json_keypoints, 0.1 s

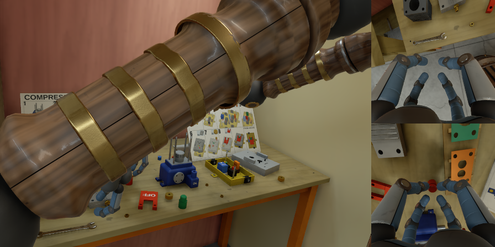R 800 63 63, 7 0 -100, 50 -86 4, 33, tips 0 -26 179, 26 0 179, 0 26 179, -26 0 179. L 531 348 164, 40 9 -91, 27 -96 2, 43, tips 0 31 178, 31 0 179, 0 -31 179, -31 0 179. Camera -85 634 601, 69 -66 -29, -66 -74 11
{"right": {"points": [791.9, 62.9, 182.4, 786.5, 85.5, 61.8, 813.2, 39.8, 63.6], "thumb": [0.0, -26.3, 178.5], "index": [25.6, 0.4, 178.5], "middle": [-0.3, 26.2, 178.9], "ring": [-25.9, -0.3, 178.7]}, "left": {"points": [483.6, 336.3, 273.6, 539.7, 317.3, 164.6, 522.4, 377.8, 163.3], "thumb": [0.0, 31.2, 178.5], "index": [31.4, 0.0, 179.0], "middle": [0.0, -31.4, 179.0], "ring": [-31.5, 0.0, 178.7]}}

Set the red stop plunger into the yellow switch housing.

{"right": {"points": [791.9, 62.2, 169.9, 788.0, 82.4, 49.3, 812.0, 41.3, 51.0], "thumb": [0.0, -23.3, 178.5], "index": [22.6, 0.4, 178.5], "middle": [-0.3, 22.2, 178.8], "ring": [-21.9, -0.3, 178.7]}, "left": {"thumb": [0.0, 31.5, 178.6], "index": [31.7, 0.0, 179.1], "middle": [0.0, -31.7, 179.1], "ring": [-31.3, 0.0, 178.9]}}
